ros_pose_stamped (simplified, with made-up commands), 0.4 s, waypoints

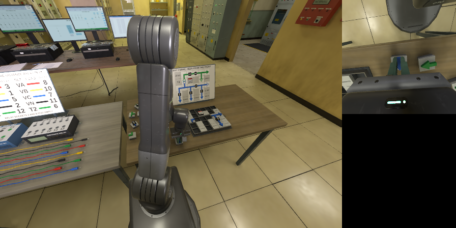R 298 -192 838, 0 0 -100, 6 100 0, 9. Base. Head -16 43. Camera -90 -24 1469, 70 -20 -69, -28 -96 0
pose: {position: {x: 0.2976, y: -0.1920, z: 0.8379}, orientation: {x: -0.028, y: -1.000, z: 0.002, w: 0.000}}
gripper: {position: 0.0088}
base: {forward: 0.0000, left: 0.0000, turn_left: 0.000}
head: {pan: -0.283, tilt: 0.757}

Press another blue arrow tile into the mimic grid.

pose: {position: {x: 0.3000, y: -0.2004, z: 0.8851}, orientation: {x: 0.031, y: -1.000, z: 0.002, w: 0.000}}
gripper: {position: 0.0000}
base: {forward: 0.0002, left: 0.0000, turn_left: 0.000}
